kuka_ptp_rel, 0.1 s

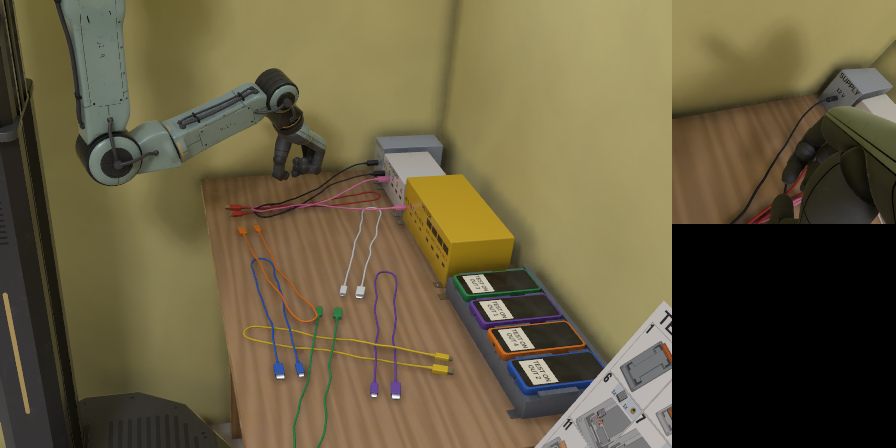R joints -17 -7 115 14 -82 -15, 437 188 68, -17 2 -99, 80 58 -13, 5, tips 22 39 129, 24 74 131, 8 52 90, -13 48 80. Torso joints 730. Base. Camera 158 -1333 830, 22 84 -49, 97 -22 5

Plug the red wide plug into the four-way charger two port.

PTP_REL {A1 0.86, A2 -0.16, A3 -0.12, A4 2.98, A5 -1.83, A6 -6.94}
GRIP(4.2)
